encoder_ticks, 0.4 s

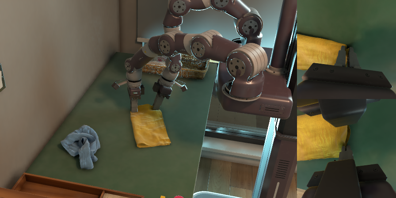R joints -9 51 38 96 -14 -25 0, 413 -108 803, 29 15 -95, 39 -92 -3, 3. L joints -31 88 5 42 -3 47 -123, 512 -78 794, -1 5 -100, 39 -92 -5, 12. Torso joints 798. Base. Camera 127 1312 1744, 19 -83 -53, -97 -24 2
1941,2629,2483,3143,1886,1769,2053,3,1690,3046,2105,2531,2016,2583,644,12,798,0,0,2048

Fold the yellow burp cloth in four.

1941,2629,2483,3143,1886,1770,2054,0,1694,3035,2116,2546,2016,2568,641,1,798,0,0,2048
